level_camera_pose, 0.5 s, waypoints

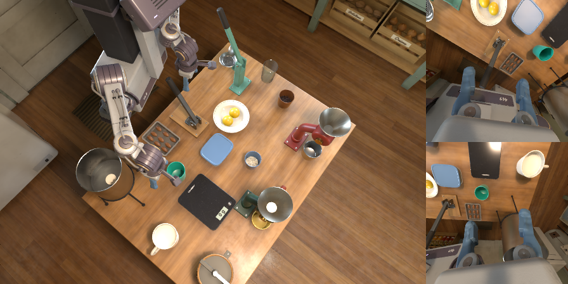R -181 996 257, 0 100 0, -33 0 -94, 72. L -89 1010 625, 0 100 0, -34 0 -94, 72. Base. Camera 2274, 0 94 35, 100 0 0
R455749314500600500467500406072 L478753406500600500466500406072 B500500500

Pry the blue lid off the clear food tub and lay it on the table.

R455749314500600500466500406072 B503490505
